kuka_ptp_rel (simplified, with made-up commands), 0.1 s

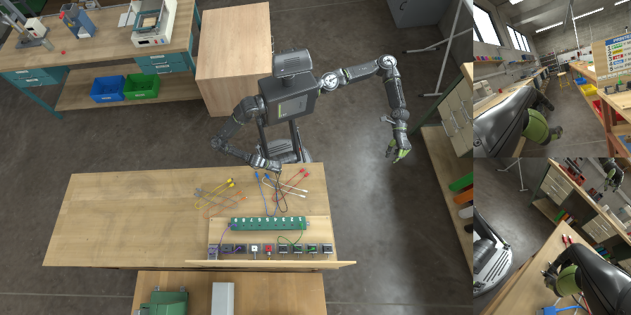R joints 1 47 -17 131 71 -77 -39, 290 -166 31, 0 1 -100, 17 99 1, 0, tips 15 36 124, 16 57 125, 6 44 69, -10 40 60, -21 40 55. L joints 63 93 -73 108 123 -13 -12, 500 382 229, 42 -45 -79, -88 0 -47, 20, tips 14 -22 125, 15 -72 125, 6 -43 74, -10 -40 66, -22 -39 60. Torso joints 466. Base. Camera 886 -349 1492, -46 -1 -89, 26 96 -15

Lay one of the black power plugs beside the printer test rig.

R: PTP_REL {A1 0.60, A2 0.12, A3 0.17, A4 0.47, A5 0.45, A6 -0.55, A7 0.71}
R: GRIP(0.2)
R: SET_middle({middle_x 0.0, middle_y 0.1, middle_z -1.4})
R: SET_ring({ring_x 0.1, ring_y 0.5, ring_z -1.3})
L: GRIP(20.3)
